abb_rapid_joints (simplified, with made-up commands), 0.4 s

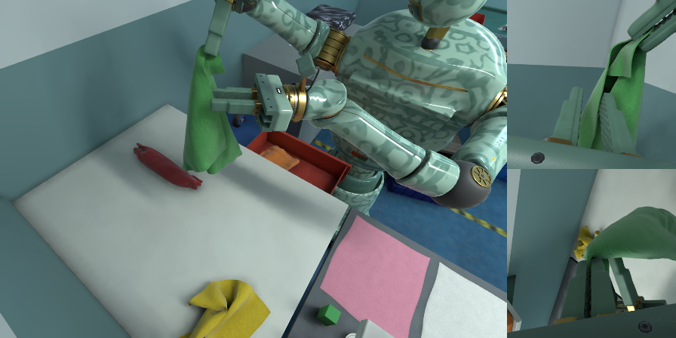R joints 144 45 -82 85 131 -116 135, 597 -264 1234, 63 8 -77, -61 -56 -55, 2. L joints 102 -7 -74 80 13 -50 88, 619 -243 1160, 72 -68 13, -69 -73 0, 19. Torso joints 190. Base. Camera 854 4 1405, -50 -34 -79, -61 79 4
T_ROB_R: MoveAbsJ [143.7,45.0,-82.2,85.3,130.5,-115.5,134.6], v10, fine, tool0;
T_ROB_R: g_MoveTo 2.5;
T_ROB_L: MoveAbsJ [102.4,-7.3,-73.7,80.5,13.3,-50.0,87.7], v10, fine, tool0;
T_ROB_L: g_MoveTo 19.2;
Set_torso [190.5];
Set_base [0.0,0.0,0.0];

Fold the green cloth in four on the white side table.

T_ROB_R: MoveAbsJ [143.7,45.0,-82.2,85.2,130.5,-115.5,134.7], v10, fine, tool0;
T_ROB_R: g_MoveTo 3.2;
T_ROB_L: MoveAbsJ [101.8,-10.3,-73.4,75.4,9.9,-48.9,88.4], v60, fine, tool0;
T_ROB_L: g_MoveTo 16.2;
Set_base [-0.1,0.0,0.0];
